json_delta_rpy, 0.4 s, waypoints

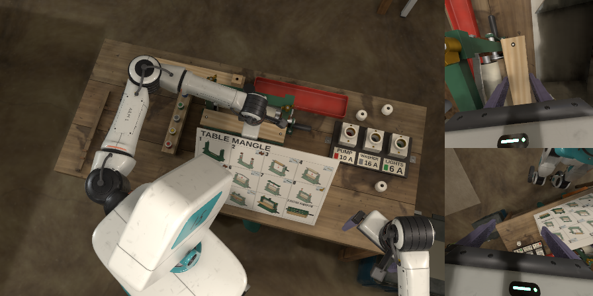R 393 -310 1150, 0 0 -100, 0 100 0, 128. L 500 158 904, 13 8 -99, -85 -50 -15, 56. Base. Camera 94 -146 2214, 21 24 -95, 70 -71 -3

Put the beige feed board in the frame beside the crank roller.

{"right": {"position": {"x": -0.3, "y": 0.5, "z": -0.1}}, "left": {"position": {"x": 0.1, "y": -0.1, "z": -6.7}, "rotation": {"roll": 0.3, "pitch": -0.4, "yaw": -0.7}, "grip": 0.36}}
